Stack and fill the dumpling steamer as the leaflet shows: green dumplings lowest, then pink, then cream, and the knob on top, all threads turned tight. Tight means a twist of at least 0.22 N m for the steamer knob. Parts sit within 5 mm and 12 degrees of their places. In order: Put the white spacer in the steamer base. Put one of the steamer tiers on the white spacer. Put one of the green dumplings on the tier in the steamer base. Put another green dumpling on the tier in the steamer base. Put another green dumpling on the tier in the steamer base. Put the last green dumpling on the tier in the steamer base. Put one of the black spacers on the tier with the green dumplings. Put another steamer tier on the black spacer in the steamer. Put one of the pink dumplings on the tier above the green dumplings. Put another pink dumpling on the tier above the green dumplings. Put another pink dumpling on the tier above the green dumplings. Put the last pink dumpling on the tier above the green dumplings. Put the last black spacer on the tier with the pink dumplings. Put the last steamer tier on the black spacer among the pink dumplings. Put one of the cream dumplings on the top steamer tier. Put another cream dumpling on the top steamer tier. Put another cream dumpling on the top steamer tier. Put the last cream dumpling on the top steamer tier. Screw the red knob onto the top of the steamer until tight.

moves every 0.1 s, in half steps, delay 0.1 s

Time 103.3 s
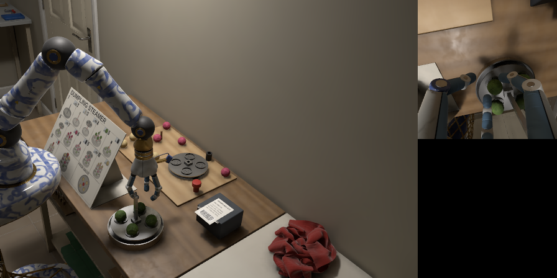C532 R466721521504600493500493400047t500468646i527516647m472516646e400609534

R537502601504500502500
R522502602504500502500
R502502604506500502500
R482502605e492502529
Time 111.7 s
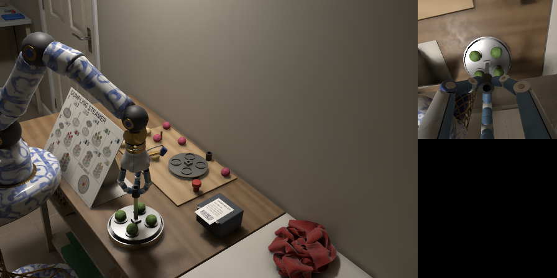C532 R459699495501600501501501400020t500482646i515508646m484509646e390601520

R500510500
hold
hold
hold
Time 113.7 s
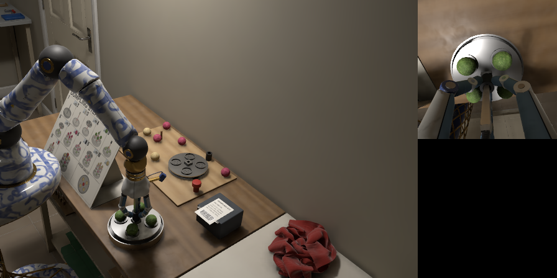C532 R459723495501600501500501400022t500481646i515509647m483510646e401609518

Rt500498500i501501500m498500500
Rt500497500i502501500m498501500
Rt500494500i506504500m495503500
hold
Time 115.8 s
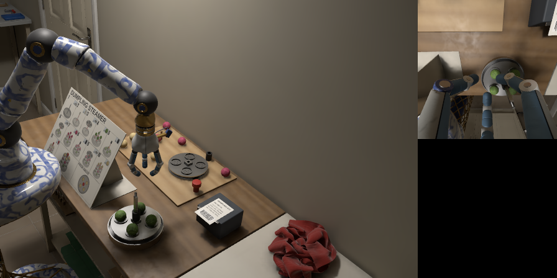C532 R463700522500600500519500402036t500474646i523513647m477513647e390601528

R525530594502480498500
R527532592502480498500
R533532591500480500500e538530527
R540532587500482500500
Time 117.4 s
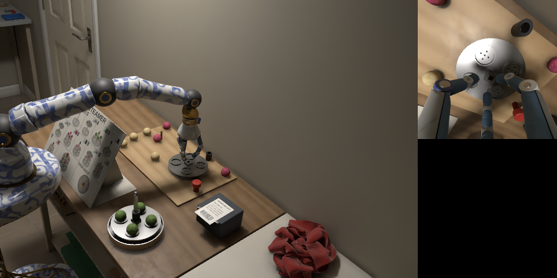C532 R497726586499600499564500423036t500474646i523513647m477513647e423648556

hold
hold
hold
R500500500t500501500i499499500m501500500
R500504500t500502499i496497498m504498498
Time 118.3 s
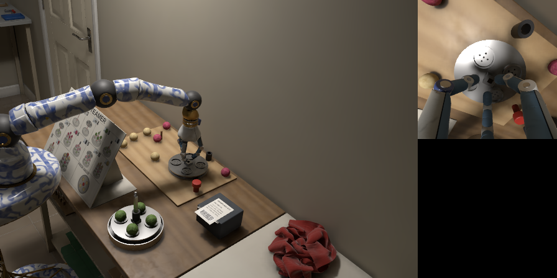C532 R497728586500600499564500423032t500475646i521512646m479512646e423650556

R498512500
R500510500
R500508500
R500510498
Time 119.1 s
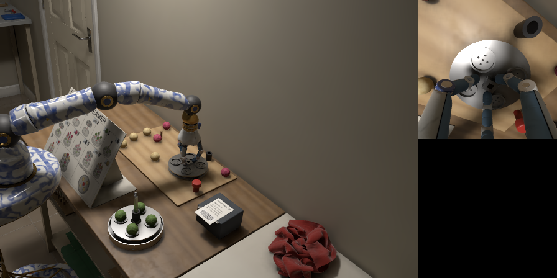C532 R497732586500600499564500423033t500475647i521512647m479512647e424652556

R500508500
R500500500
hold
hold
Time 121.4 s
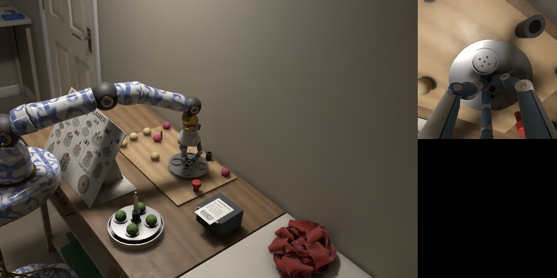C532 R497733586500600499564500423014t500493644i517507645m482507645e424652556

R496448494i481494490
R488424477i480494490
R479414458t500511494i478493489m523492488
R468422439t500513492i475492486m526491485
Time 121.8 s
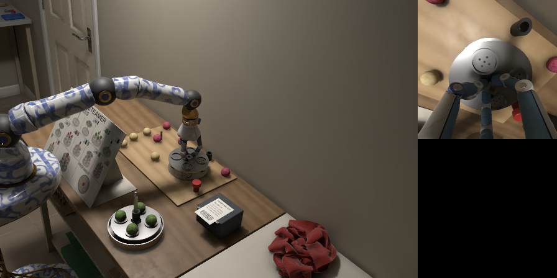C532 R496721583500600500564499423014t500493644i517507645m482508646e420640553

R460436425t500514491i473490484m528490483
R452448416
R451456410
R449464408i472491484
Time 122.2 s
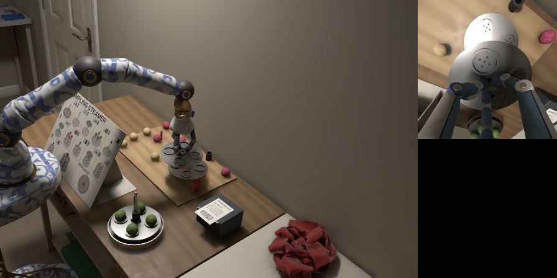C532 R488710569501600500564499423014t500494644i517508645m483508646e413625547

R449468406m528490483
R449468406
R451468406500500502500
R451470406
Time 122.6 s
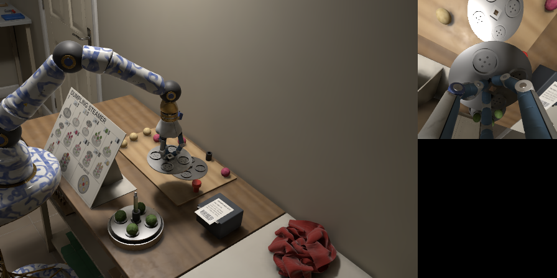C532 R478703549501600500564499423014t500494644i517508645m483508646e402611537

R449470406t500512493i472491483m529491483
R449468408
R449468408
R451470406
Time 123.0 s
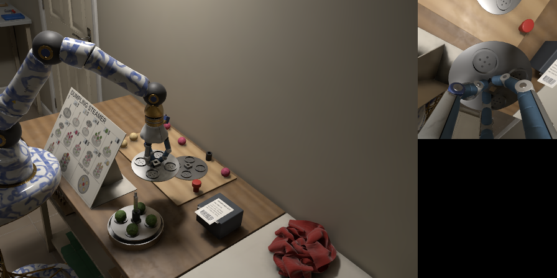C532 R466695527501600500564500423014t500494644i517508645m483508646e389601527

R451470406
R451468408
R449468408
R451470408
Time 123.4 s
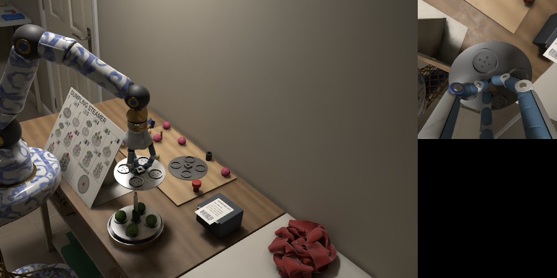C532 R457690510501600500564500423014t500494644i517508645m483508646e382597523

R451474406t500511494i471492483m529492483
R449482406
R451498410
R460522425t500510494
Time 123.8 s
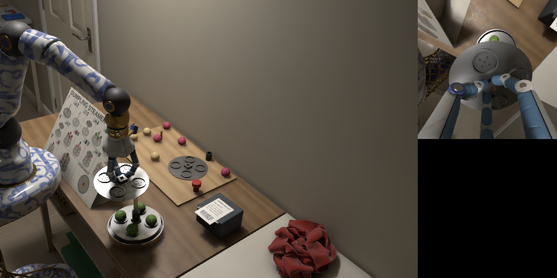C532 R444685487501600500564500423014t500494644i517508645m483509646e374594518

R472542446i471493483
R486546473
R495536492
R498518498
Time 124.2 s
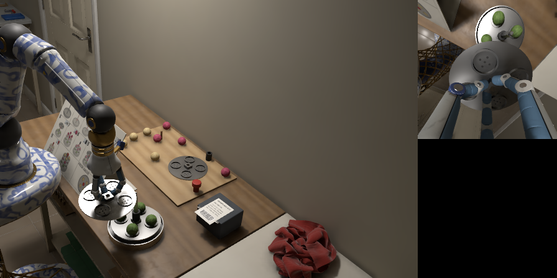C532 R440692478500600500564500423014t500494644i517508645m483509646e376595516

R500504500t500509495m530492483
hold
hold
R515498517498500500500
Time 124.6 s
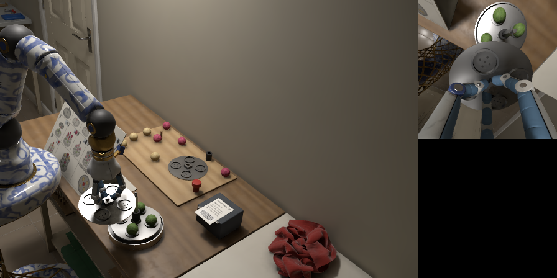C532 R439695478500600500564500423014t500494644i517508645m483509646e377596515

R531500536496500498500t500508495
R548500556494500496500i470493482
R557502566492502493500
R553504564492502493500e517506513
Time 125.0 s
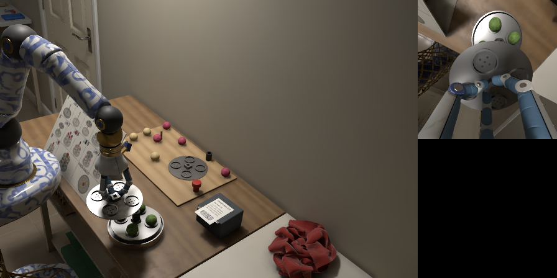C532 R445695484502600497564497423014t500494644i517508645m483509646e378596517

R546506554m530493482
R533506539498500496500
R524508528t500507496i470494482
R511504515
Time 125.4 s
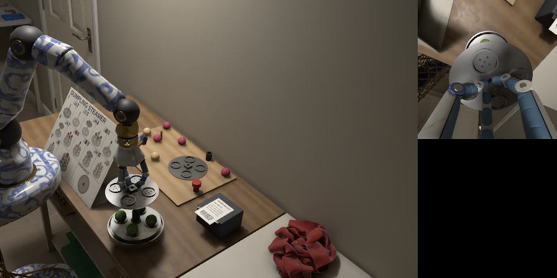C532 R456696497505600493563492423014t500494644i517508645m483509646e383598521

R502502504500500500500
R500500500
Rm531493482
hold
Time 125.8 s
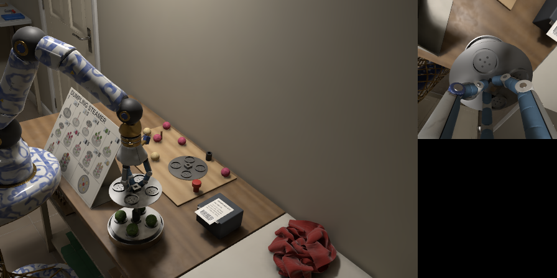C532 R457697498505600493563492423014t500494644i517508645m483509646e384598521

R498502500t500506497
R498506500i469494482
R500508500500498500500
R500508498
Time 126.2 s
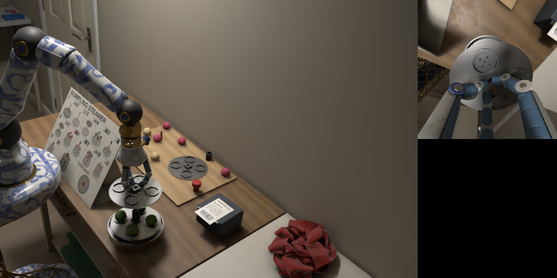C532 R457698498505600493563492423014t500494645i517508645m483509646e384598521

R500510500
R500510500t500506497
R500508500m531494482
R500508500
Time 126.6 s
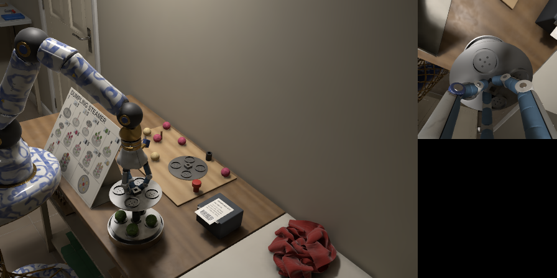C532 R457701498505600493564492423014t500494645i517508645m483509646e385599520

R500508500t500505497
R500510500
R500510500
R500510500
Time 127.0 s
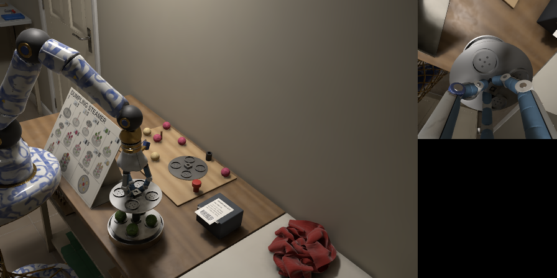C532 R457703498505600493564492423014t500493645i517508645m483509646e386599520

R500510500
R500508500
R500504500
hold
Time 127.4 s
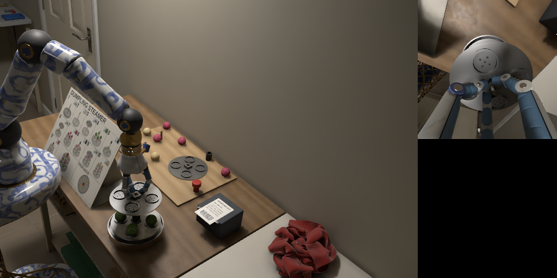C532 R457705497505600493563492423014t500493645i517508645m483509646e387600520

hold
R500512500
R500528500
R500542500
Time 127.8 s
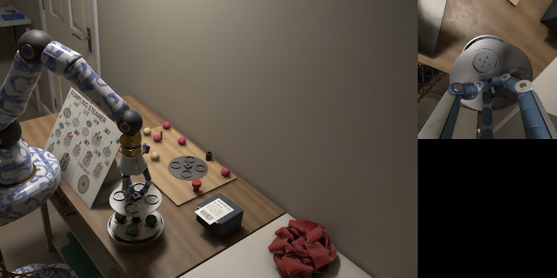C532 R457708497505600493564492423014t500493645i517508645m483509646e389601520

R500548500
R500542500
R500530500
R500514500
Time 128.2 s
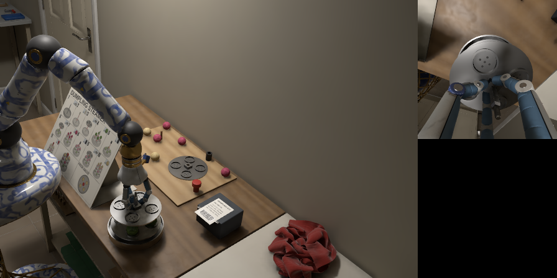C532 R457716497505600493564492423014t500493645i517508645m483509646e392603520

hold
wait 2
R500500500
R500504500
R500506500i469494481
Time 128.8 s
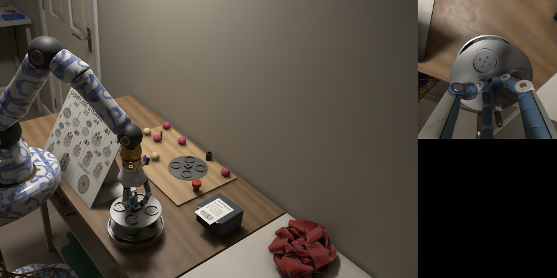C532 R457718497505600493564492423014t500493645i517508645m483509646e393603520

R500506500
R500504500
R500498500t500504498
hold
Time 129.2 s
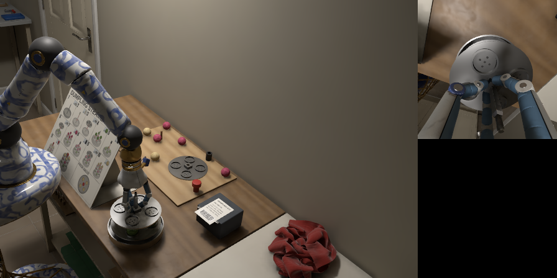C532 R457719497505600493564492423014t500493645i517508645m483509646e394604520

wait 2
Rm532493481
hold
Ri470492482m530492482
R500500500t500502499i486495493m515495493
Rt500499500i499500500m500500501
Ri501501500m499501500
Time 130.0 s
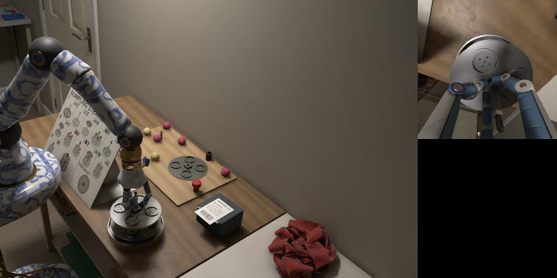C532 R457719497505600493563492423015t500493645i518508646m482509646e394604520

Rt500498500i501502500
R500500500t500498500i501502500m499502500
Rt500496500i502502500m498502500
Rt500484501i508506500m492506500
Rt500480501i513509500m485510500
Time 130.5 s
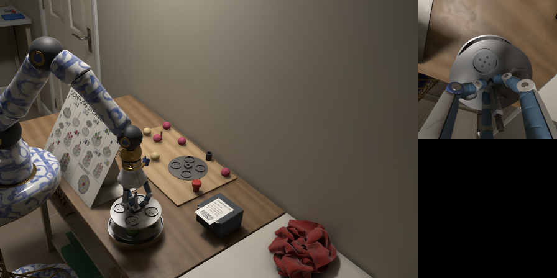C532 R457719497505600493564492423021t500490645i520510646m480510646e394604520

Rt500474501i510508500m489508500
Rt500478500i505504500m495504500
Rt500483500i500500501
Rt500496501i498499501m502499501
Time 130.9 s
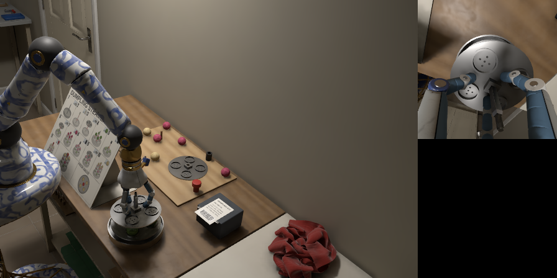C532 R457718497505600493564492423057t500462645i530517646m469518646e394604520

Rm503499500
Rt500508501
Rt500505499i491495497m509495497
Rt500514497i481490493m519489493
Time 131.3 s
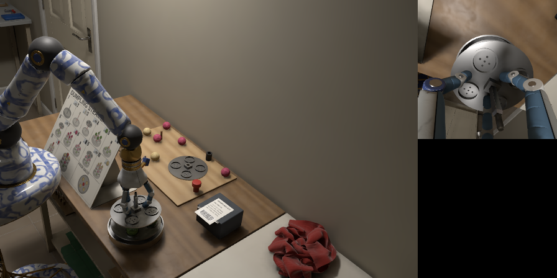C532 R457718497505600493564492423055t500461646i529516647m471517647e394604520

Rt500520493i474485487m526484487
Rt500517495i482490492m518489492
Rt500494503i512508504m488508504
Ri515512505m485511505
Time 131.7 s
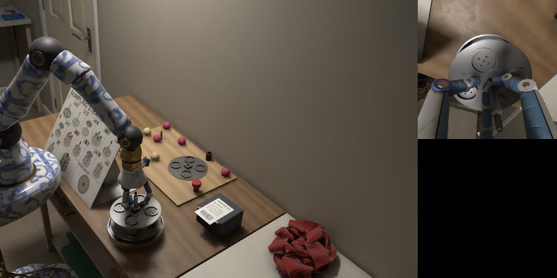C532 R457719497505600493563492423023t500481641i518508643m482508642e394604519

R498496502t500487505i516513505m484513505
R500494500t500493502i507505502m493505502
R500488500t500496501i500500499m501500500
R500482500t500497501i498499499m503498499
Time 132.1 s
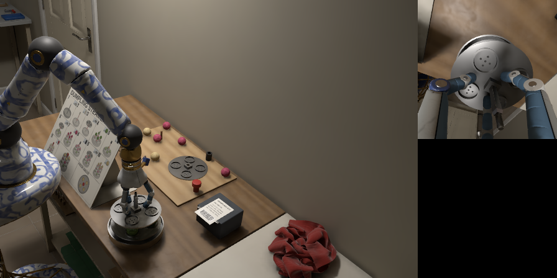C532 R457718497505600493564492423055t500467647i532519648m468519647e393603520

R500472500t500499500i497498499
R502462500t500501500
R504442506i499499500
R505422516502496500500
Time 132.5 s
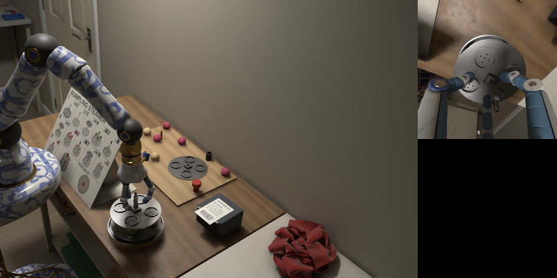C532 R457712497505600493563492423052t500466647i529517647m471517647e391602520

R513420537504492500500
R524434560506486502500
R534458579508482503500
R537482589508480501500
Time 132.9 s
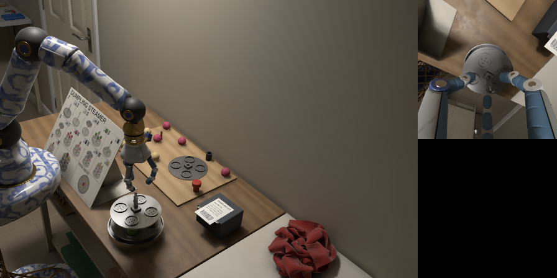C532 R461695507505600497569494428051t500467647i529517647m471517647e385599523

R539502593508478499500
R539512595510478499500
R539516595510478499500
R537518595508478497500
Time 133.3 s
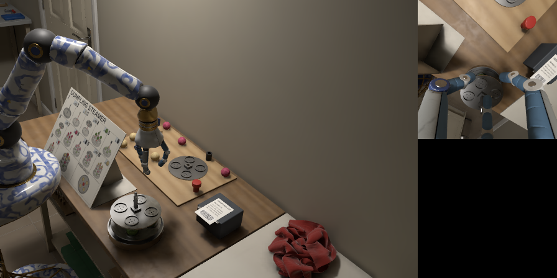C532 R469696527505600504580498440051t500467647i529517647m471517647e392602527

R537520595508478497500
R537518593510478497500
R537518593510478497500
R537518595510478495500
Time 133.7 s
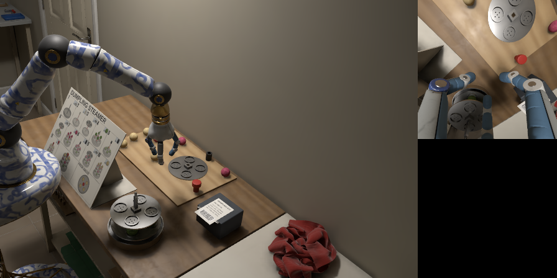C532 R476699545505599510588500452051t500467647i529517647m471517647e398606531

R533520597508478495500
R527520596508478495500
R521518598510478495500
R513518599511478493500
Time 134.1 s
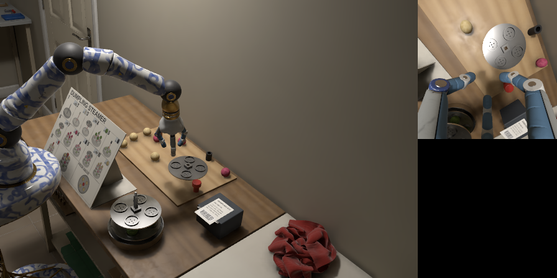C532 R483703566505598516594500467051t500467647i529517647m471517647e405613536

R504520601511478493500
R498518602511478493500
R492518600509478493500
R485518599509478493500
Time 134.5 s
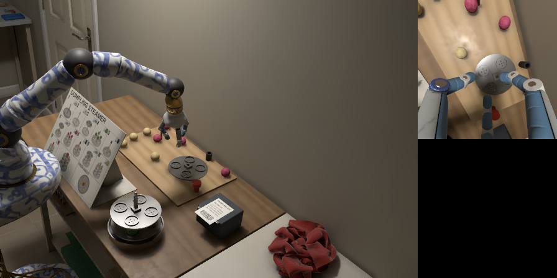C532 R484708591506597525599498485051t500467647i529517647m471517647e410621545

R478518601509480493500
R479518599509480491500e506520527
R479518599511480491500e506522527
R477518599511480493500e506524533
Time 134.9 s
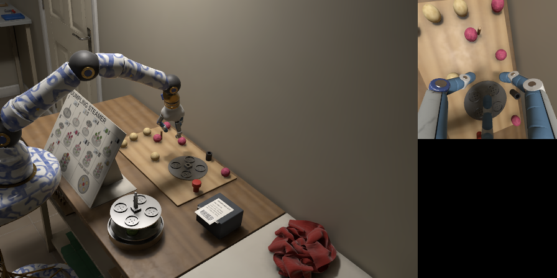C532 R480712612507595531600493500051t500467647i529517647m471517647e411625551

R477518599509480493500
R477518599509480491500
R477518599509480489500
R477518599509480489500
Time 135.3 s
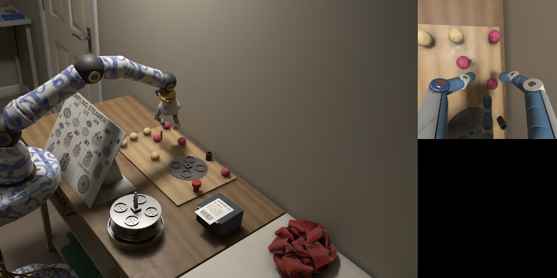C532 R475716634507592538598487514051t500467647i529517647m471517647e412632561

R479522595509480491500
R479524589509482491500
R485524571507486492500
R489522545506492494500
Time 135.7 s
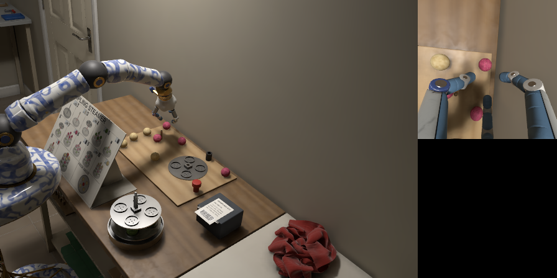C532 R471720651507590544595480526051t500467647i529517647m471517647e412639568

R494516522504496496500
R497506508
hold
hold
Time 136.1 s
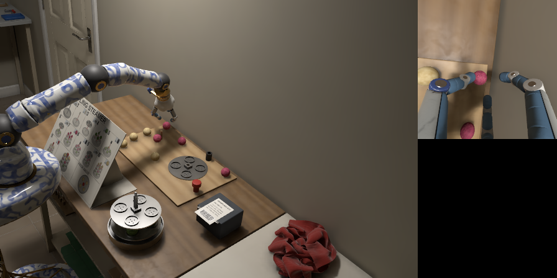C532 R469723658508588546593477529051t500467647i529517647m471517647e412644571

hold
hold
R502516500
R502534498
R500546498
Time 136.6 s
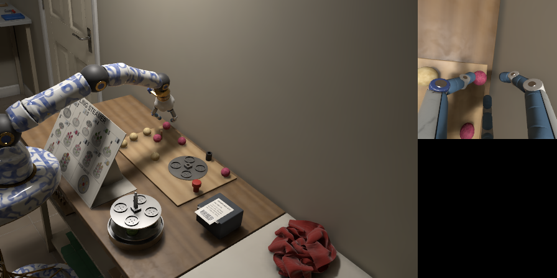C532 R469724658508588546593476529051t500467647i529517647m471517647e412644572

R498548500
R500540500
R500528500
R500514500
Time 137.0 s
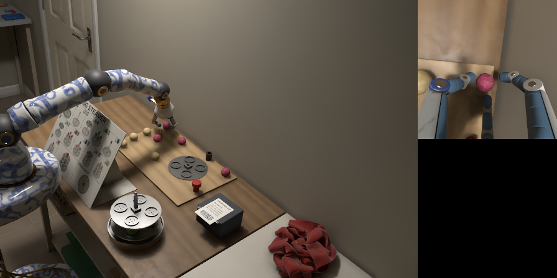C532 R469734658508588546593477529051t500467647i529517647m471517647e413649572

hold
hold
hold
Rt500506500i496498500m504498500
hold
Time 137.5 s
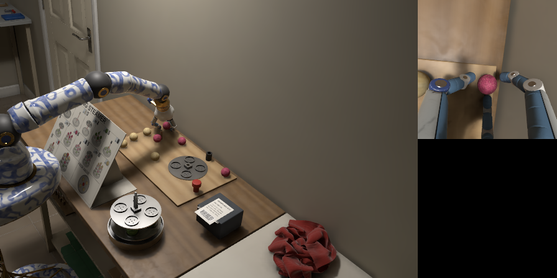C532 R469736658508588546593476529051t500467647i529517647m471517647e414650573

Rt500506500i496497500m504498500
Rt500506500i496497500m504498500
Rt500506500i496497500m504498500
Rt500506500i496498500m504497500
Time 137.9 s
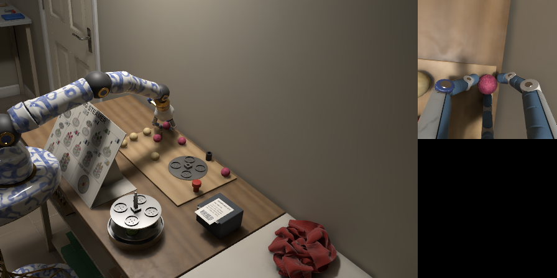C532 R469736658508588546593476529038t500475647i524513647m476514646e414650573

Rt500506500i495498500m504497500
Rt500502499i497499499m502499499
Rt500505497i493496497m506496497
Rt500505497m507496497
hold
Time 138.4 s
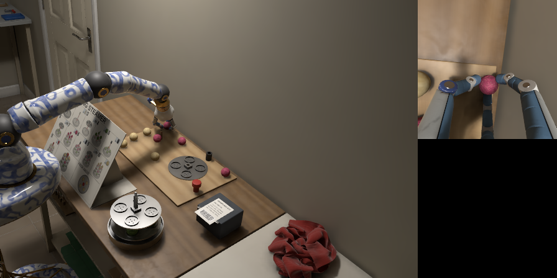C532 R469736658508588546593476529032t500478647i521513647m478513646e414650573

R500496498i494496497
R500484498
R500466496
R501450480
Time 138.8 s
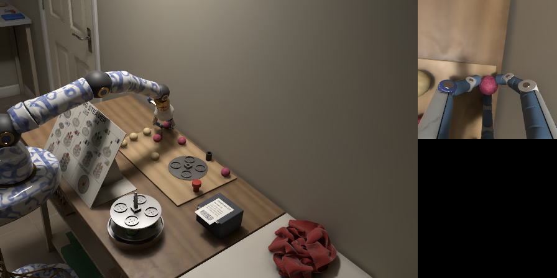C532 R469734658508588546593476529031t500479646i521512646m478513646e413648572

R505438456
R507436430
R509446412
R509458402
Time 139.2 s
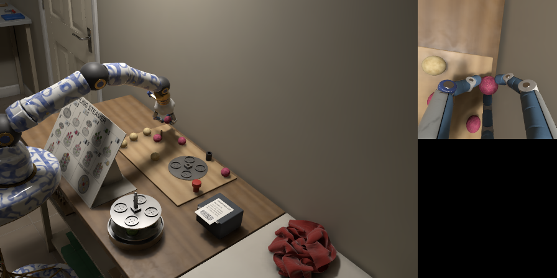C532 R470723649509588546593476528031t500479646i521512646m478513646e413637565

R510468398
R510472398
R512474397
R510474394
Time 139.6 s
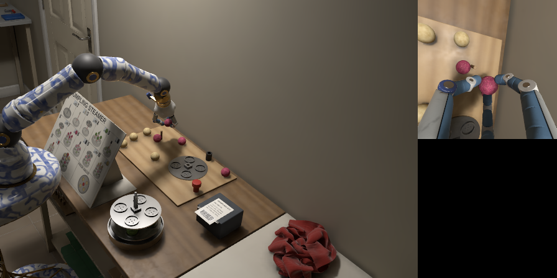C532 R472715628509588547593476528030t500479646i520512646m479513646e412625550

R510474394
R510474396
R510474396
R506474396
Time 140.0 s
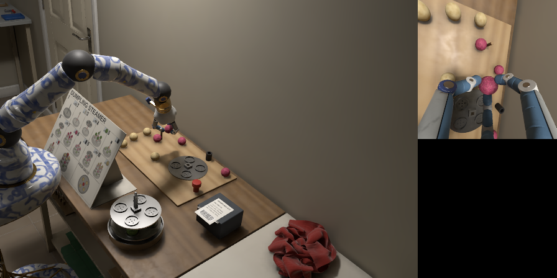C532 R475709604509588547593476528030t500479646i520512646m479513646e409616532

R502474396
R498472398
R496474397e474480442
R492474397
